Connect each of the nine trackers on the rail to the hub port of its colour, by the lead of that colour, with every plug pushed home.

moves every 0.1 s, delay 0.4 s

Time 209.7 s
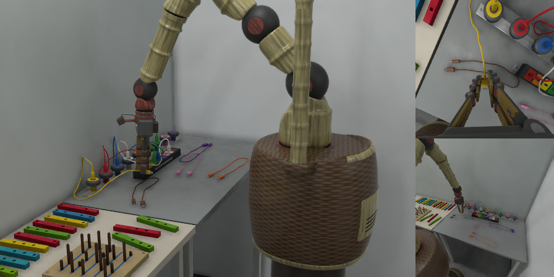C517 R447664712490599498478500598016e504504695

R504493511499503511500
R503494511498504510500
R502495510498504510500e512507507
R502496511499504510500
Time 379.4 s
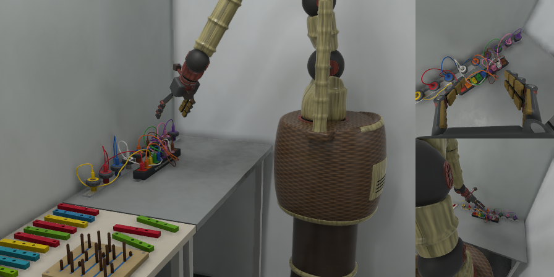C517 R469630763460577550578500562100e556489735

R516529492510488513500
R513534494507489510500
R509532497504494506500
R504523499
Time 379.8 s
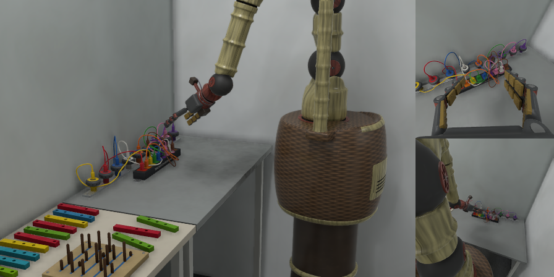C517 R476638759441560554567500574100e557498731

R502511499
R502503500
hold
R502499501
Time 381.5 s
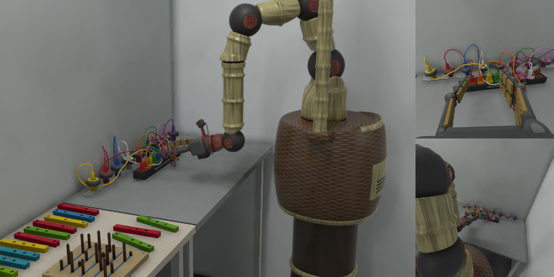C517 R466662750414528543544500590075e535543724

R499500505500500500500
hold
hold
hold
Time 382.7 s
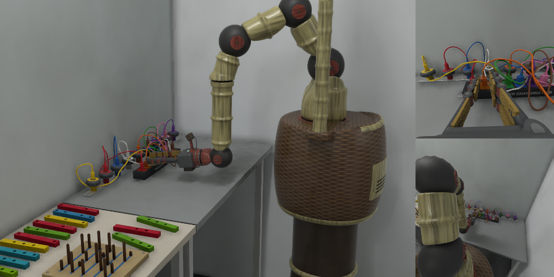C517 R451672754408516535536500593023e528557731

hold
R501498500500500500477
hold
hold
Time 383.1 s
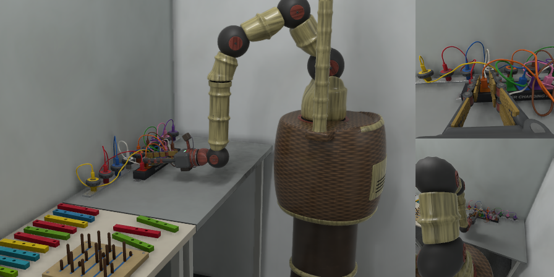C517 R448672755408516535536500593023e527558732

hold
hold
R502499501
hold
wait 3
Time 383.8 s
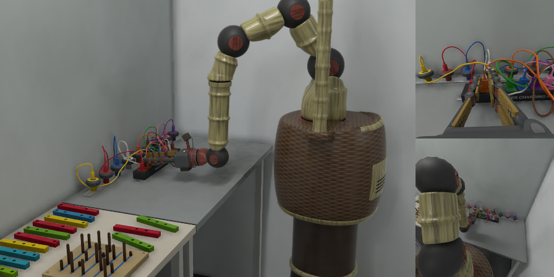C517 R448672755408516535536500593017e527558732

R502501501
R503504500
R503506500
R503508500
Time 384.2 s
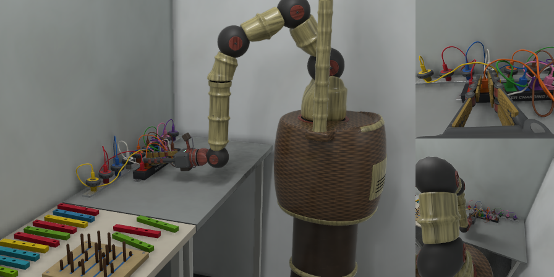C517 R448672755408516535536500593016e527558732

R503509500
R503510500
hold
R503510500
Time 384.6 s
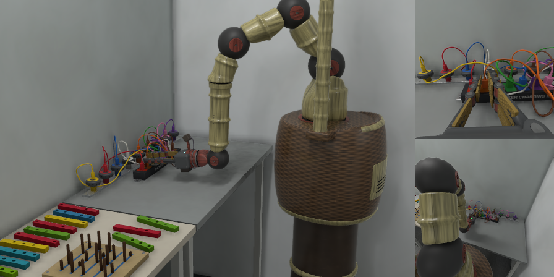C517 R449673755407514535536500593016e526559732

hold
hold
R502504501
R501500501499500497510
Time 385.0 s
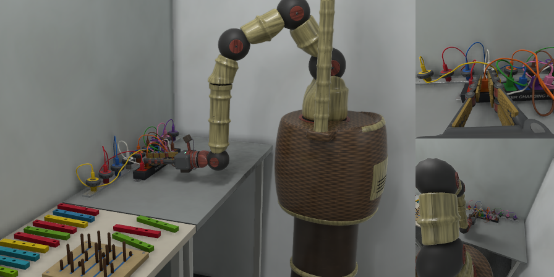C517 R449673755407513535536500593016e526561732

R501499501499500498506
hold
hold
hold
R502496500
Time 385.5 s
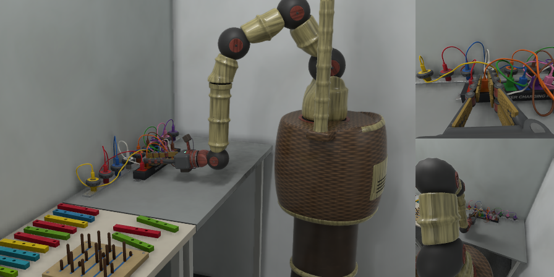C517 R448673755408514535536500593016e526559732

R503496499
R505497498
R509497497
R516497495
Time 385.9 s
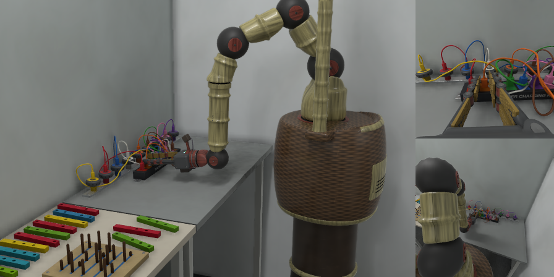C517 R448673755408515535536500593022e526559732

R523495492
R530492489
R534489487500500500540
R537485486500500500540
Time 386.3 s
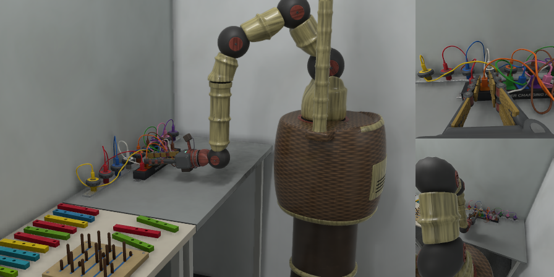C517 R449673754408515535536500593022e527558732

R536480486500500500540
R533474488500500501540
R529471490500500501540
R521474493500500501540
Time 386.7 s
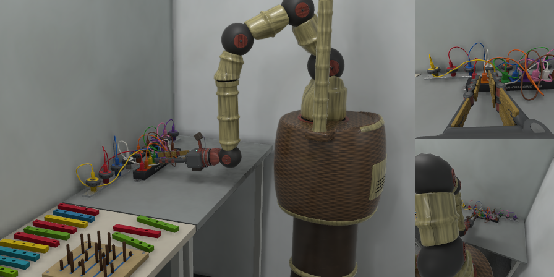C517 R461670750408516535536500593022e531555727

R514480495500500500540
R507489497500500500540
R503494499500501501540
R501497501500501501540
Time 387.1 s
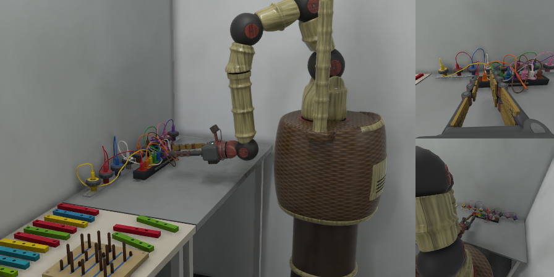C517 R475661745408516535535500594031e538545720

R501498500500500501534
R501498500
hold
hold
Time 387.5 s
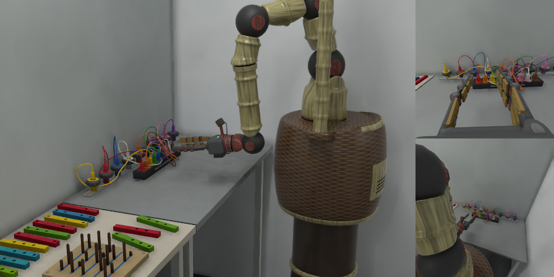C517 R479656743408516535536500593066e541540719

hold
hold
hold
hold
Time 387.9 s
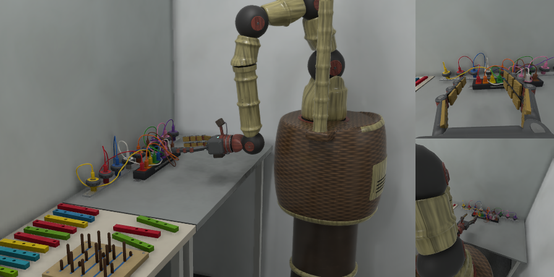C517 R479656743408515535536500593100e541540719

hold
hold
hold
hold
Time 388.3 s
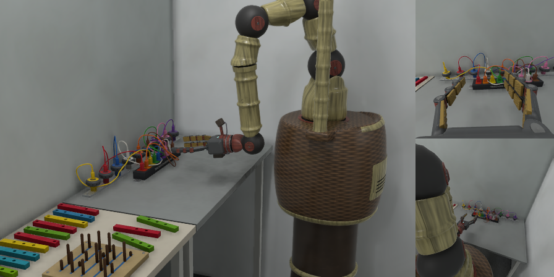C517 R479656743408515535536500593100e541540719

hold
hold
hold
hold
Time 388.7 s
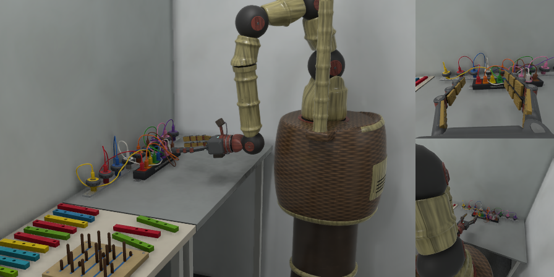C517 R479656743408515535536500593100e541540719

done
